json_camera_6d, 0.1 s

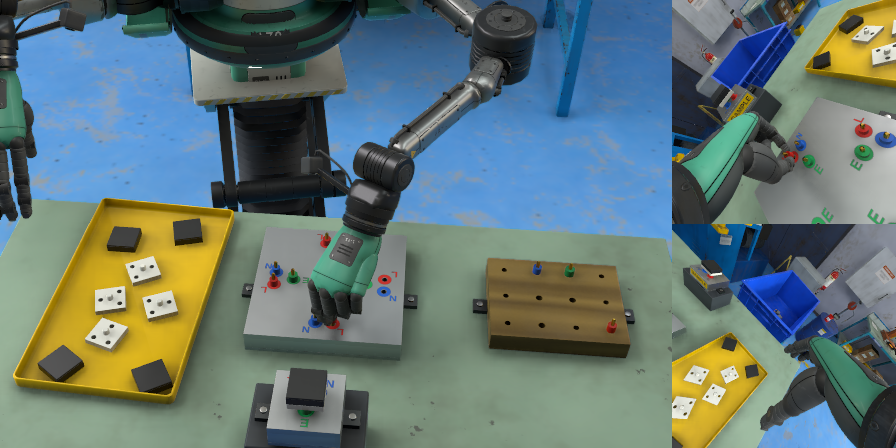R -390 -57 1130, 0 73 68, 15 67 -73, 96, tips 15 -12 123, 21 106 124, 4 106 125, -13 107 122, -28 104 102. L -5 124 1250, 0 74 68, 52 -58 63, 1, tips 15 -35 124, 16 -58 125, 7 -45 63, -10 -42 56, -22 -41 51. Base. Camera 997, 0 -74 -68
{"right": {"position": [-0.390, -0.057, 1.130], "rotation": [0.989, -0.099, 0.108, 0.146, 0.671, -0.727], "gripper": 0.096, "thumb": [0.015, -0.012, 0.123], "index": [0.021, 0.106, 0.124], "middle": [0.004, 0.106, 0.125], "ring": [-0.013, 0.107, 0.122], "little": [-0.028, 0.104, 0.102]}, "left": {"position": [-0.005, 0.124, 1.250], "rotation": [-0.852, -0.354, 0.387, 0.524, -0.578, 0.625], "gripper": 0.001, "thumb": [0.015, -0.035, 0.124], "index": [0.016, -0.058, 0.125], "middle": [0.007, -0.045, 0.063], "ring": [-0.010, -0.042, 0.056], "little": [-0.022, -0.041, 0.051]}, "base": [0.000, 0.000, 0.000]}

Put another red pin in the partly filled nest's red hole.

{"right": {"position": [-0.390, -0.057, 1.130], "rotation": [0.989, -0.099, 0.108, 0.147, 0.671, -0.727], "gripper": 0.096, "thumb": [0.015, -0.012, 0.123], "index": [0.021, 0.106, 0.124], "middle": [0.004, 0.106, 0.125], "ring": [-0.013, 0.107, 0.122], "little": [-0.028, 0.104, 0.102]}, "left": {"position": [-0.005, 0.128, 1.255], "rotation": [-0.852, -0.354, 0.386, 0.524, -0.578, 0.626], "gripper": 0.000, "thumb": [0.016, -0.044, 0.121], "index": [0.018, -0.048, 0.122], "middle": [0.007, -0.044, 0.063], "ring": [-0.010, -0.042, 0.056], "little": [-0.021, -0.041, 0.052]}, "base": [0.000, 0.000, 0.000]}
